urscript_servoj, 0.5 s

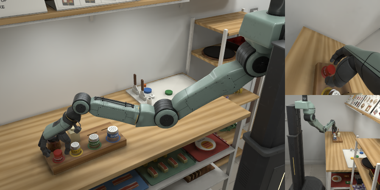R joints -70 48 58 1 -69 -2, 333 747 85, 1 0 -100, 32 95 0, 58, tips 19 17 149, 31 95 150, 9 95 150, -13 48 79. Torso joints 638. Base. Camera -670 796 928, 79 -35 -51, -40 -92 2
servoj([-1.2168, 0.8328, 1.0159, 0.0130, -1.1994, -0.0297])
rq_move(126)
set_thumb([0.019, 0.017, 0.149])
set_index([0.031, 0.095, 0.150])
set_middle([0.009, 0.095, 0.150])
set_ring([-0.013, 0.048, 0.079])
set_torso([0.638])
set_base([0.000, 0.000, 0.0000])

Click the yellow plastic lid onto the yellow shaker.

servoj([-1.2152, 0.8237, 1.1119, -0.0029, -1.2850, -0.0048])
rq_move(125)
set_thumb([0.019, 0.016, 0.149])
set_base([0.000, 0.000, 0.0003])
